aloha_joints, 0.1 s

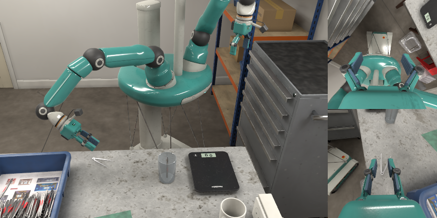R joints 96 50 60 46 90 30, 173 -676 76, 74 37 -55, 52 -84 13, 29. L joints -42 35 70 -15 89 44, 437 -45 366, 0 0 -100, 0 -100 0, 96. Torso joints 520. Camera 1027 -1206 870, -56 63 -54, 75 67 1
[-0.730, 0.608, 1.217, -0.258, 1.556, 0.765, 1.00, 1.680, 0.874, 1.042, 0.808, 1.579, 0.526, 0.30, 0.520]

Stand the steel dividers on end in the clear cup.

[-0.730, 0.608, 1.217, -0.258, 1.556, 0.765, 1.00, 1.714, 0.943, 1.014, 0.897, 1.594, 0.600, 0.30, 0.520]
